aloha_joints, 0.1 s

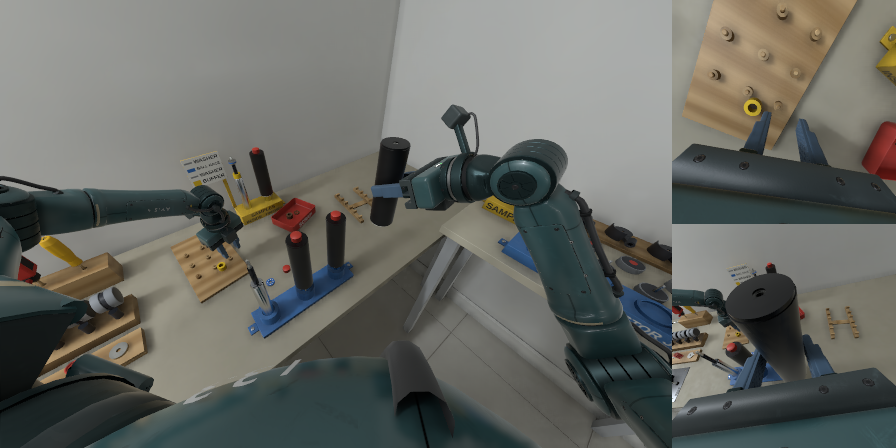R joints 48 19 -34 117 53 -77 5, 486 20 358, 47 73 -50, 84 -54 -1, 49. L joints 80 66 -109 83 -98 59 -85, 464 459 58, 7 9 -99, 96 -28 5, 36. Torso joints 377. Base. Head 15 43. Camera 109 22 599, 70 19 -69, 26 -97 0
[1.394, 1.143, -1.908, 1.443, -1.710, 1.029, -1.477, 0.33, 0.829, 0.325, -0.600, 2.041, 0.931, -1.342, 0.091, 0.44, 0.377, 0.000, 0.000, 0.000, 0.263, 0.758]

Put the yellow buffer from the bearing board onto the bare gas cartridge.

[1.391, 1.212, -1.914, 1.463, -1.627, 1.047, -1.455, 0.33, 0.829, 0.325, -0.599, 2.043, 0.931, -1.342, 0.092, 0.35, 0.377, 0.000, 0.000, 0.000, 0.261, 0.757]
